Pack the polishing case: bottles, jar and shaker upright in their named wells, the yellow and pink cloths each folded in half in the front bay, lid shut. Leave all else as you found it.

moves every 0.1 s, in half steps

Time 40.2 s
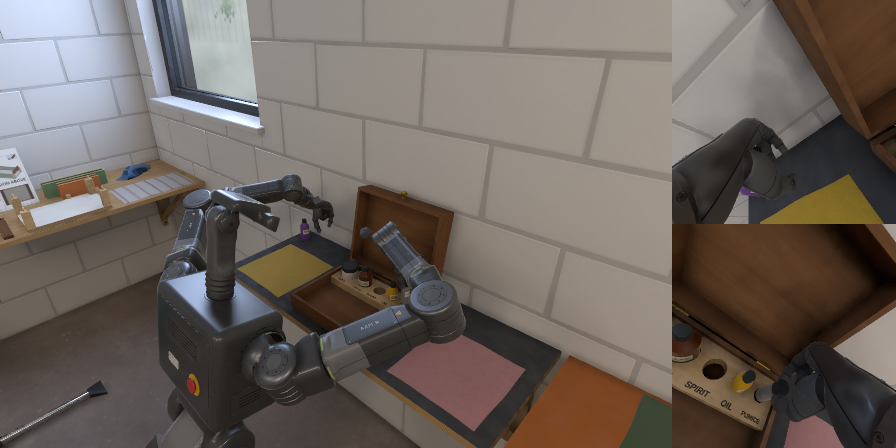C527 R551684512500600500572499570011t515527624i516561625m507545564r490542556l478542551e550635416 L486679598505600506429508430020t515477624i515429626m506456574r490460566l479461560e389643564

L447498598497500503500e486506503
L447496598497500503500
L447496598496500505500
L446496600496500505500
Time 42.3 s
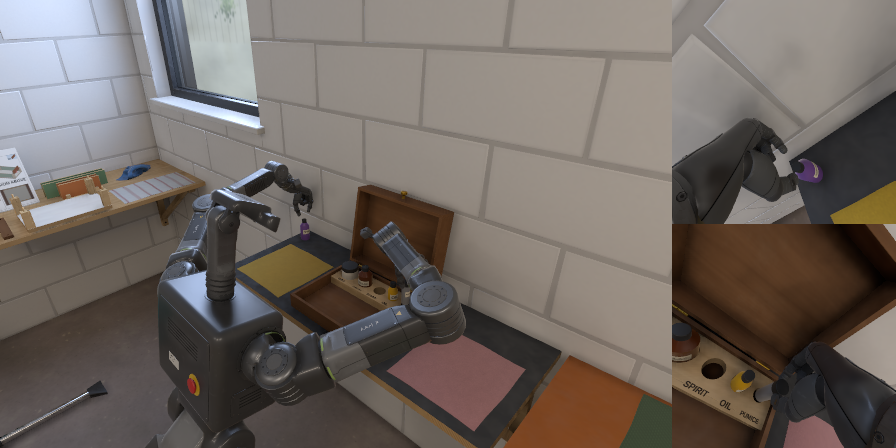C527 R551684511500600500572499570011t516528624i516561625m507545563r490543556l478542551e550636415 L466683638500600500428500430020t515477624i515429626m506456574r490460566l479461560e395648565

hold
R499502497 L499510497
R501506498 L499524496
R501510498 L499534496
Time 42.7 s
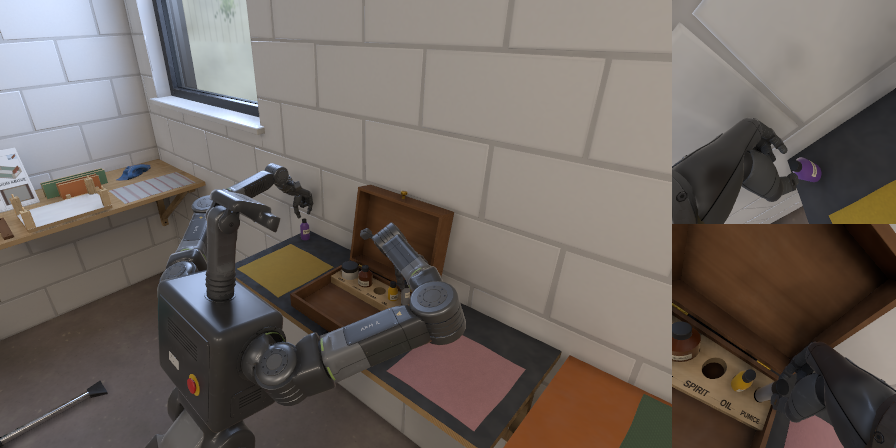C527 R551685512500600500571500570011t516528624i516561625m507545563r490543556l478542551e550636416 L465687637500600500428500430020t515477624i515429626m506456574r490460566l479461560e394649565

R501514498 L501532496t500498501i500503500
R499522497 L501528496t500495501i500506500
R499528497 L499522496t500495500
R499528497 L499512497t500494500i500506500
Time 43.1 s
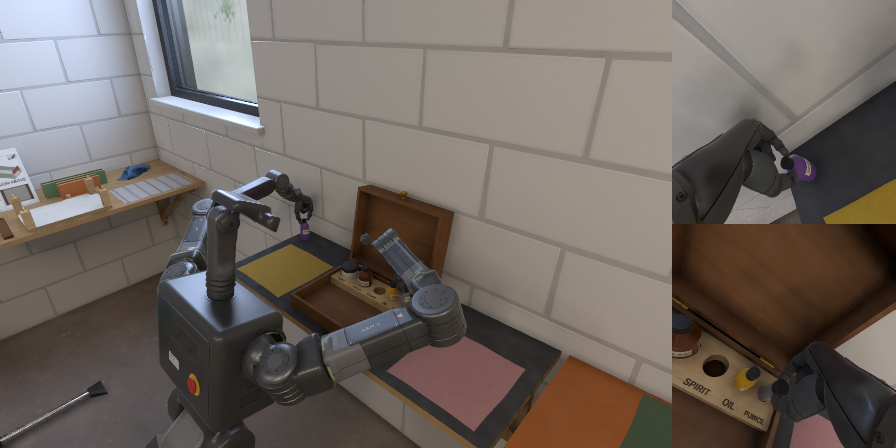C527 R551689512500600500572500570011t516528624i516561625m507545563r490543556l478542551e551638416 L466692637500600500428500430014t515474625i515433626m506456574r490460566l479461560e393652566

R499522497 Lt500494500i500506500
R501512498 Lt500495500i500506500
Lt500495500i501506500
Lt500497499i501504499
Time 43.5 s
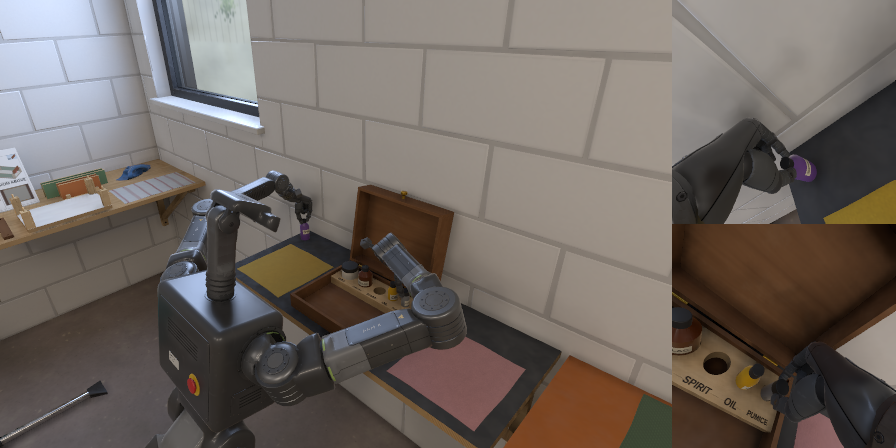C527 R551693512500600500572499570011t516528624i516561625m507545563r490543556l478542551e552640416 L466693638500600500428500430006t515469625i516439626m506456574r490460566l479461560e393652566

R499498497 Lt501490497i502510497m500500498r500499498l500500498
Lt501484494i502516494m500500497r500500497l501500497
Lt501482493i502517493m500500497r500500497
Lt502482494i503518493m500500497r500500497l501499497
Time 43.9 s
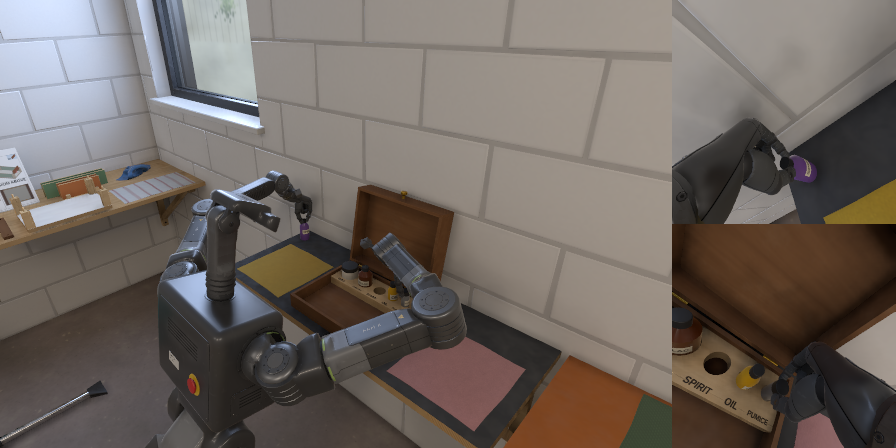C527 R551693512500600500572499570011t516528624i516562625m507545563r490543556l478542551e552640416 L466693638500600500428500430004t515468624i516440625m507456571r490460563l479461557e393652566

Lm500500497r500500497
Lm500500497r500500497l500500498
Rt501509498i501491498 L499488496m500500497r500500497l500500498
R501496498t500501500i500499500 L499472496
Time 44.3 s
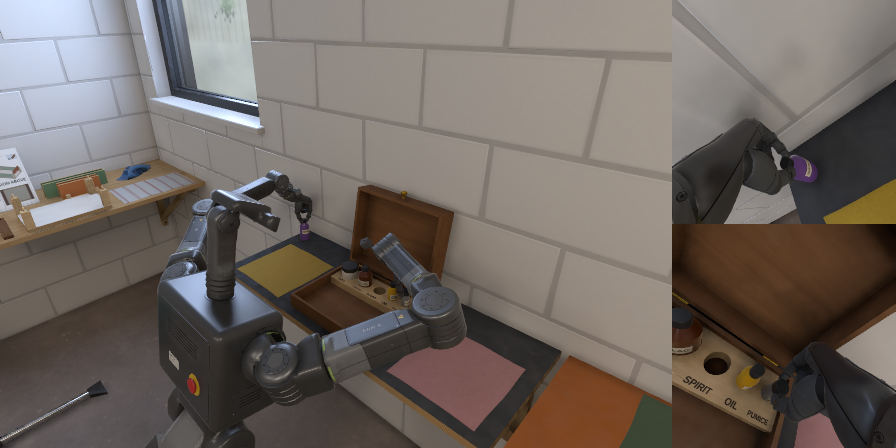C527 R551693512500600500572499570011t516528624i515562626m507545563r490543556l478542551e552640416 L465692637500600500428500430004t515468624i517440626m507456568r490460560l479460554e393652566

Rt500499500i500501500 L507450481m500500497r500499497l500499498
R499494496t500498500 L515430459
R499494496t500498500i500501500 L525428432m500500497l500499498
Rt500498500i500502500 L533440410r499499499e476468491
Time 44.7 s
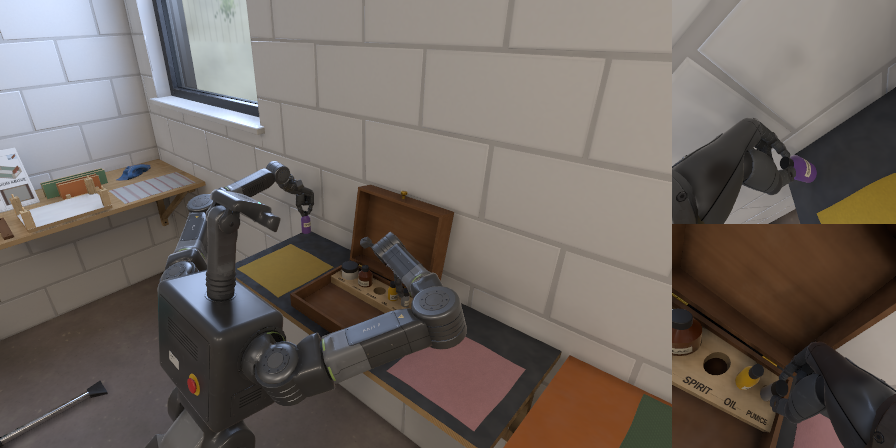C527 R551692512500600500572499570015t515525624i515564626m507545563r490543556l478542551e552639416 L469680629500600500429500430004t515468624i517440626m507456564r490459557l479459552e391647565

R501488498t500493500i500510500m500499504r500500503l500499503 L540456397e481472493
R499472497t500492500i500511500r500499504 L541464394m500499499r500499499l500499499e486474491
R498450487t500499500i500504499m500498507r500498507l501498506 L540464396
R497432467t500497500i500504499m499499507 L540462396
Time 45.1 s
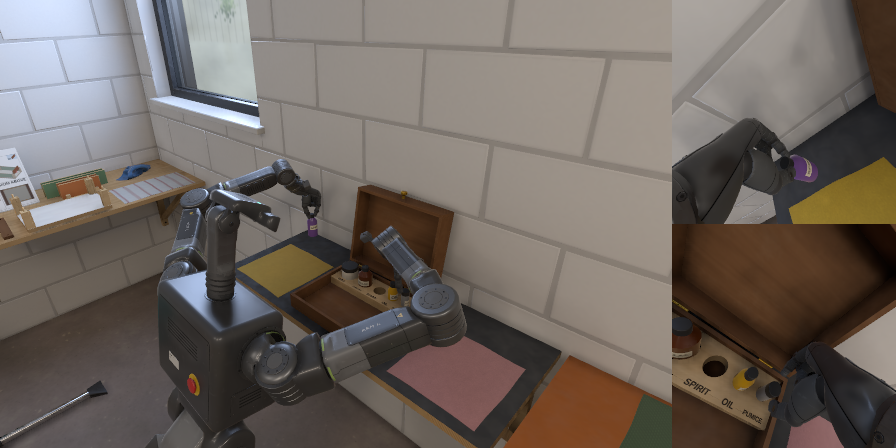C527 R551686511500600500572499570023t515519625i515573625m507543569r490541562l478540556e551637415 L477673608500600501429500430005t515468624i517440626m507455563r490458556l478458551e387642563

R497434437t500492500i500509500m499500506r500501503l500500503 L541462394
R496456407t500486500i500514500r500500502l500500502e501488417 L542462392
R494482389t500490500m500501502r500500502e501502398 L541462394
R494490383e497512392 L541464394e531462490
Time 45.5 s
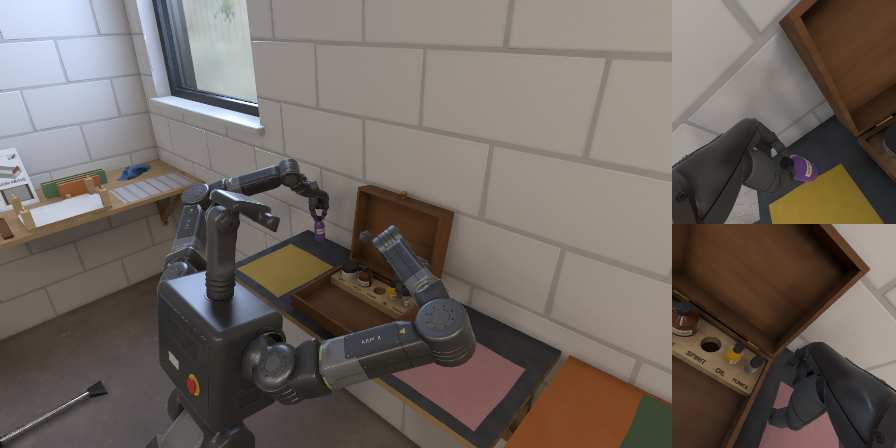C527 R550678493501600501572499570043t515507625i515586625m506544574r490541565l478539559e551635400 L485666587500600501429500430005t515468624i517440626m507455563r490458556l478458551e390637562

R494492400r500499501l501500501 L546466398
R496492428r500499501 L551472402t503482494r499499500
R496496458 L560482405
R498498482 L568488412e570470483
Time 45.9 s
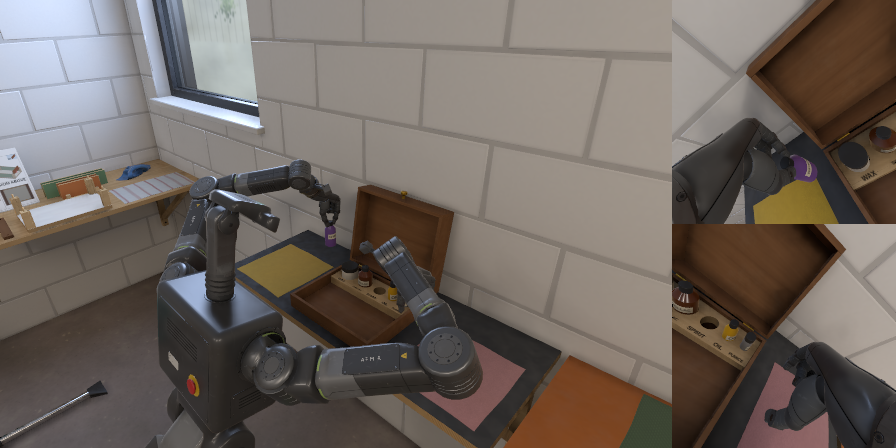C527 R549677480500600501572499570044t515506625i515587625m506544574r490540566l479539559e550638385 L496662568500600500429500430005t516468624i517440626m507455563r490457556l478458551e399631560

L574492414e578468478
L578494416e584472473
L578496416e588476468
L577498417
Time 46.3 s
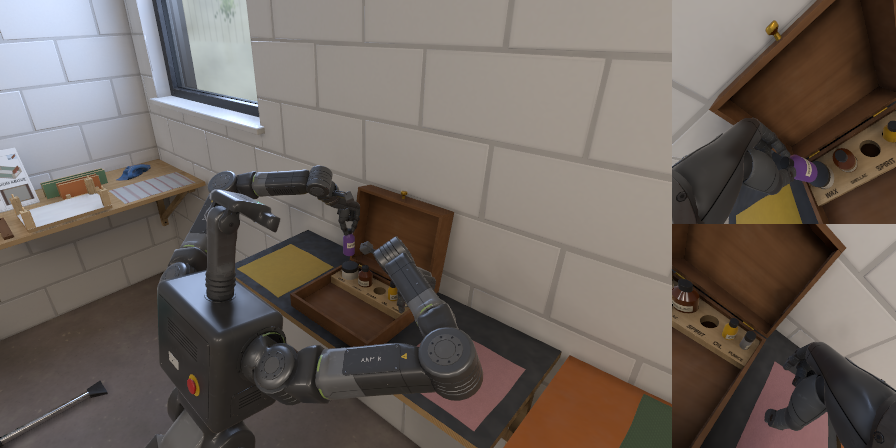C527 R550677479500600500572499570044t515506625i515587625m506544574r490540566l479539559e550638385 L510661553499600500429500430005t516468624i517440626m507455563r490457556l478458551e416625555

L580498416
L579498418
L575506423e584494452
L569520429e577498452
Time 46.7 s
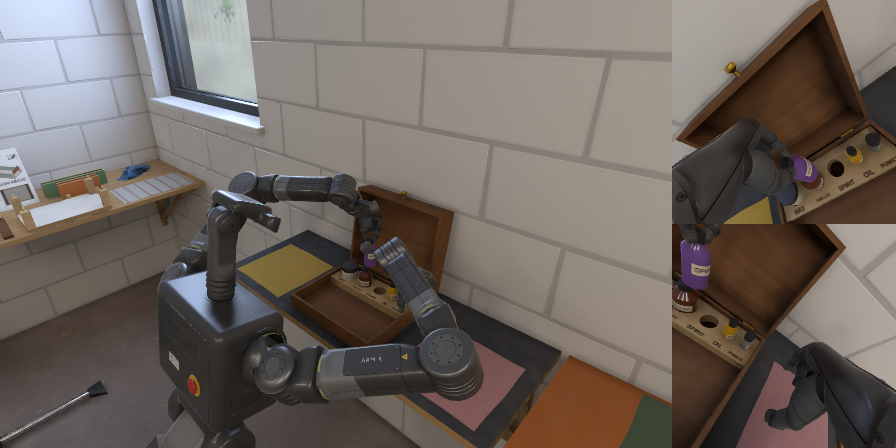C527 R550677479500600500572499570044t515506625i515587625m506544574r490540566l479539559e550638385 L528662535499600500429500430005t516468624i517440626m507455563r490457556l478458551e434623545

L550544446
L526570469
L505576491
L498566499
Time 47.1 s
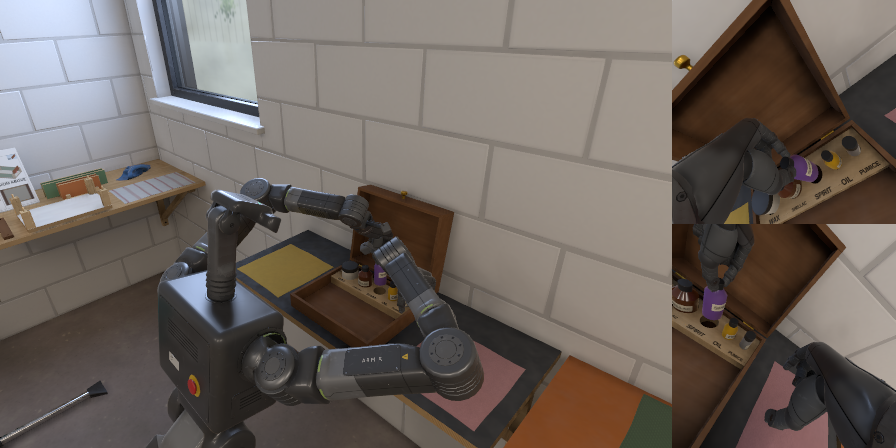C527 R550677479500600500572500570044t515506625i515587625m506544574r490540566l479539559e550638385 L534676529500600500429500430005t516468624i517440626m507455563r490457556l478458551e442627542

L497542501
L498524499
L497510497e501498498
L496504499e501498498
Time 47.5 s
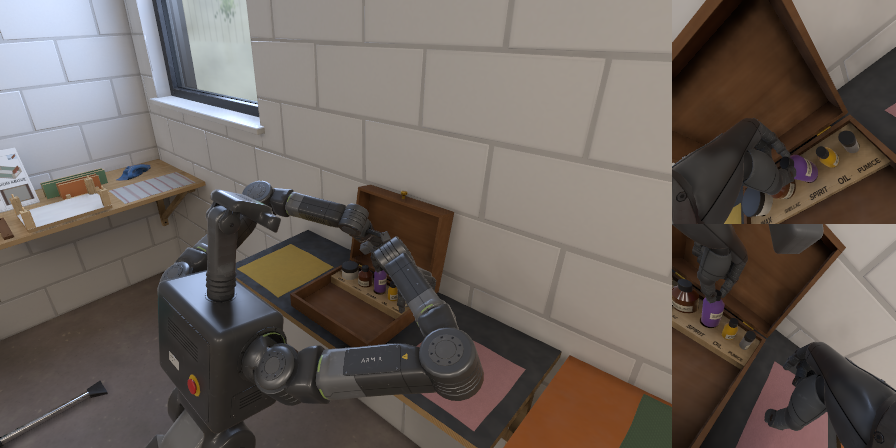C527 R550677479500600501572499570044t515506625i515587625m506544574r490540566l479539559e550638385 L534681529500600500428500430005t516468624i517440626m507455563r490457556l478458551e443629544

hold
hold
R497496501
Lt504482494
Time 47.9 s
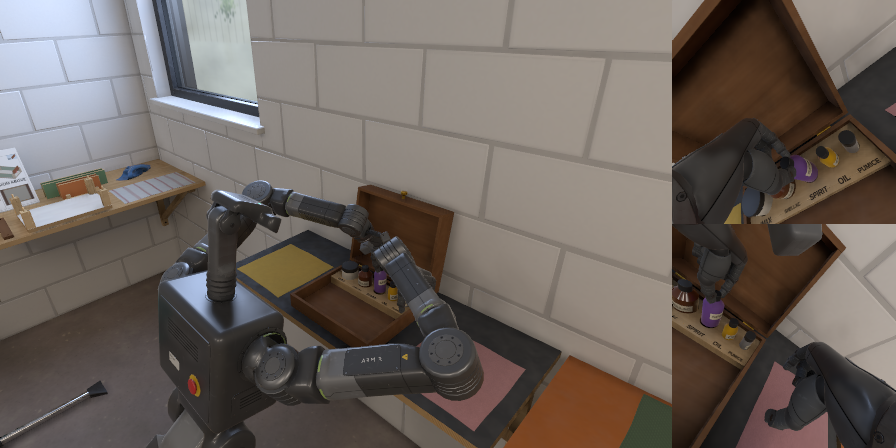C527 R550677479500600500572499570044t515506625i515587625m506544574r490540566l479539559e550638385 L534681529500600500428500430005t516468624i517440626m507455563r490457556l478458551e442629544

hold
R496496501 L495496502
R495496502
hold
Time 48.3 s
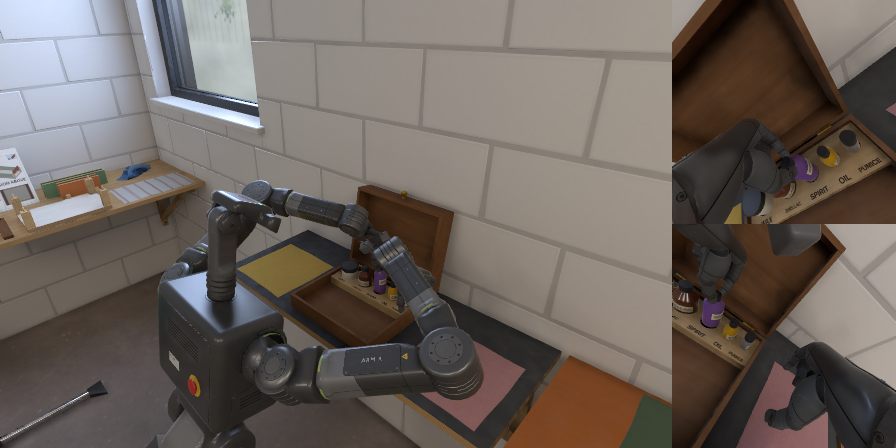C527 R549677480500600500571499570044t515506625i515587625m506544574r490540566l479539559e550638385 L533681529500600500428500430005t518468624i517440626m507455563r490457556l478458551e442629544

Lt501482494
hold
hold
L497500503
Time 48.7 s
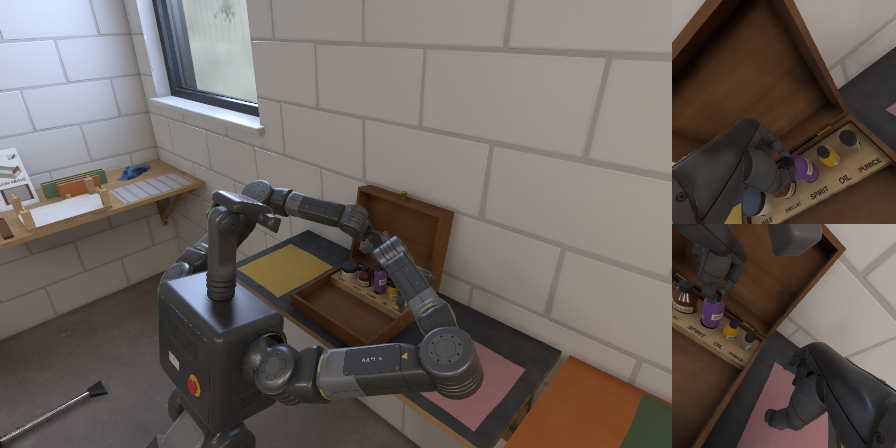C527 R549677480500600500572499570044t515506625i515587625m506544574r490540566l479539559e550638385 L533681529500600500428500430005t518468624i517440626m507455563r490457556l478458551e442629544

L496504505
L494510504
L495514502
L497522501
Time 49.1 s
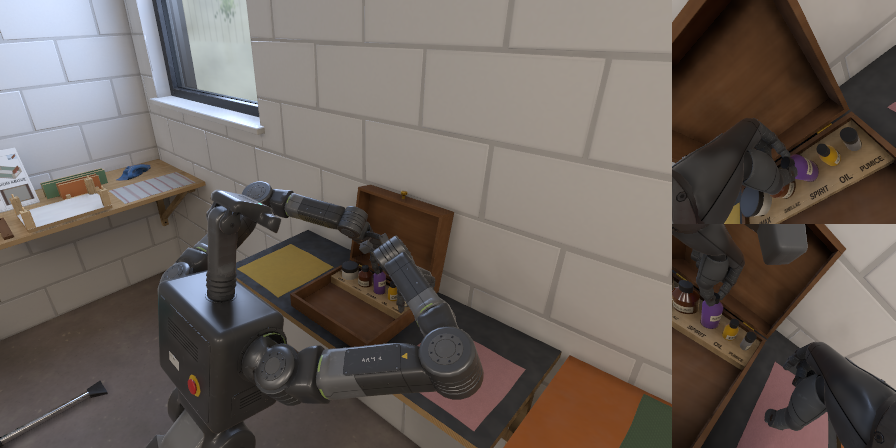C527 R549677480500600500572499570044t515506625i515587625m506544574r490540566l479539559e550638385 L533684530500600500429500430005t518468624i517440626m507455563r490457556l478458551e442630544

L499528497
L499528497t500482494
L497522497
L496512499
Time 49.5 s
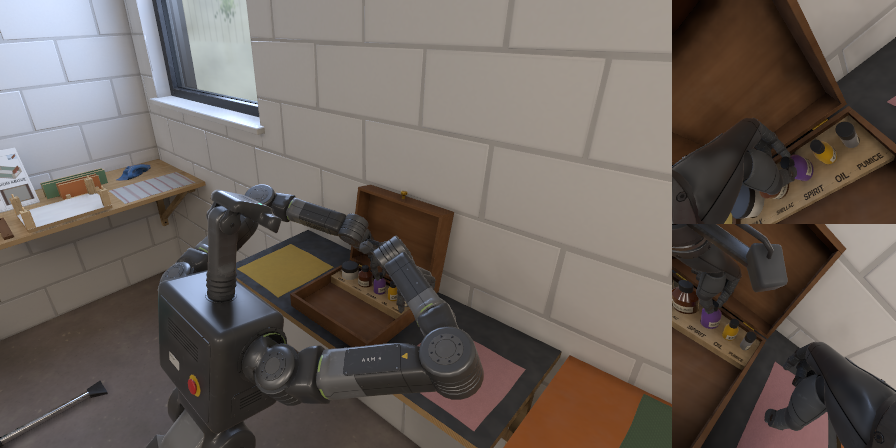C527 R549677480500600500572500570044t515506625i515587625m506544574r490540566l479539559e550638385 L533689530500600500428500430005t517468624i517440626m507455563r490457556l478458551e443633545

hold
hold
Lt500486496i501513495
L497496501t500495499i500505499
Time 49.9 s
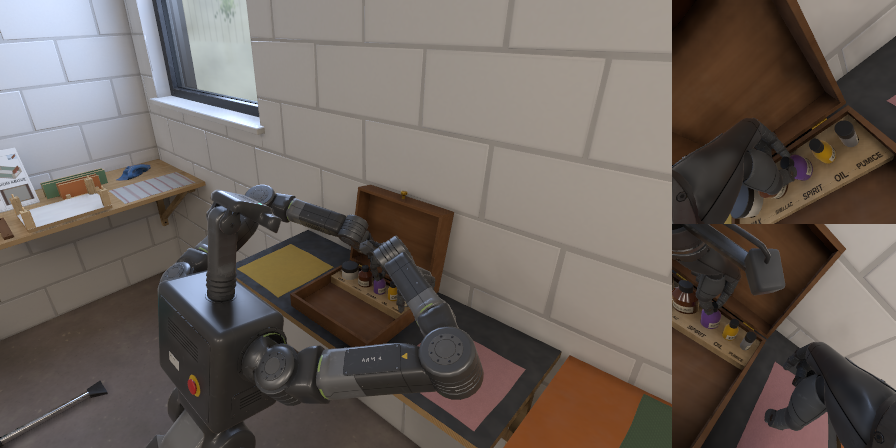C527 R549677480500600500572499570044t515506625i515587625m506544574r490540566l479539559e550638385 L533690529500600500428500430005t517468624i516440625m507455563r490457556l478458551e443633545

L497494501t500501500i500499500
Lt500501500i501499500
L498494499t500502500i500499500
L498492499t500502500i500498500
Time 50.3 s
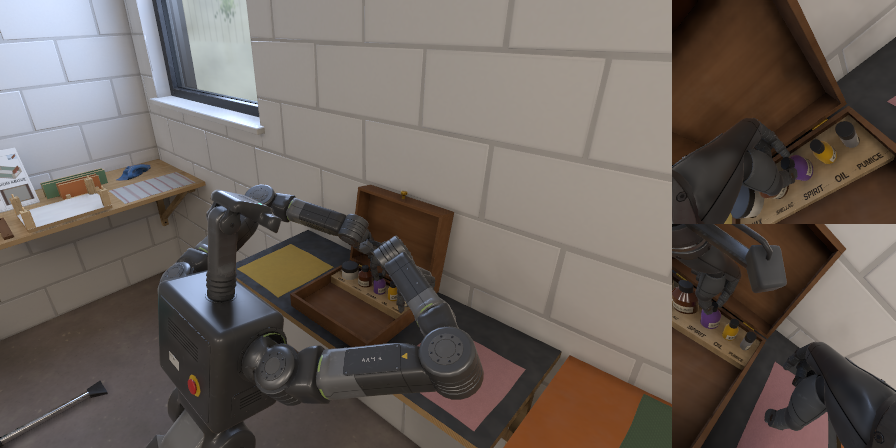C527 R549677480500600500572499570044t515506625i515587625m506544574r490540566l479539559e550638385 L533689530500600500428500430009t517470625i516438626m507455563r490457556l478458551e443633545

L498480499t500505500i500494500m500500502r500501501l500501501
R495498502 L493466502t500501500i500498500r500502503e496482494
R489500513500498500500 L475452516500502500500t499505500i499494500m500501505r500501504l500500503e472474507
R479500528 L453452536500504500500t499510500i499490500m500501507r500501503l500501504
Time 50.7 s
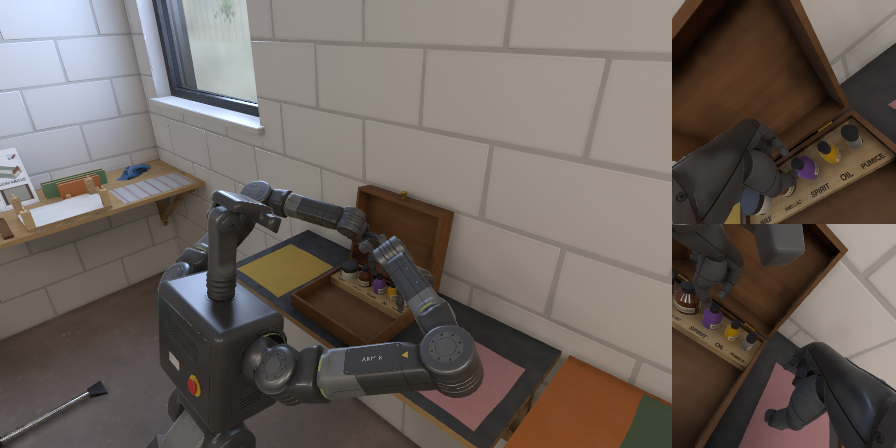C527 R549677481500600501571500570044t515506625i515587625m506544574r490540566l479539559e550638386 L531682531500600500428500431016t516475625i516432626m507456567r490459560l478459553e441630545

R461502554500496500500 L430466557500506500500t499515500i499485500m500501507
R447506576500492500500 L416492567500508500500t499517500i500483500m499500505r500500502l501502504
R439508591500492500500e498474597 L411502574500510500500r500500502e400516551
R436506594500492500500e491472605 L409504573500510500500m500500502r500500502l501501503e397518543
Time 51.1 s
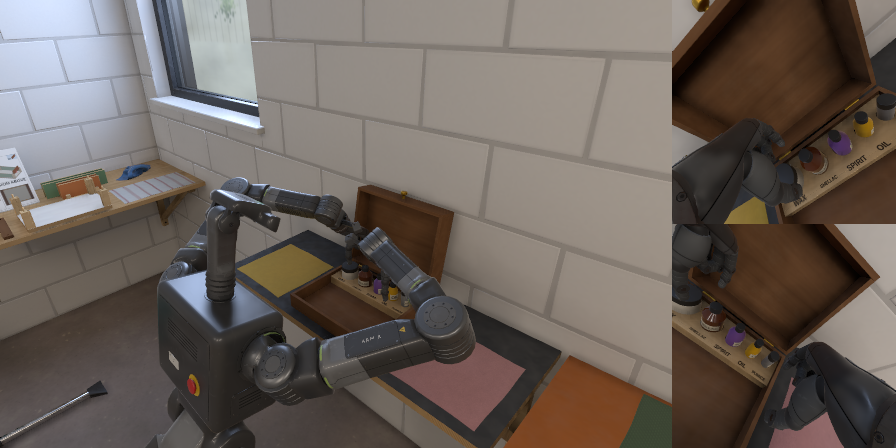C527 R540679494500600500568500573044t515506625i515587625m506544574r490540566l479539559e551634401 L517680543500600501425500434041t515491625i515414626m506456573r490459562l478461557e423631555

R435504591501492498500e485478605 L411502570500510500500r500500502e398516535
R435506591501492498500e482484602 L411502568500510500500r500500502
R437508592500492500500 L413504568500510500500r500500502
R438508592502492501500 L413504570500510500500r500500502
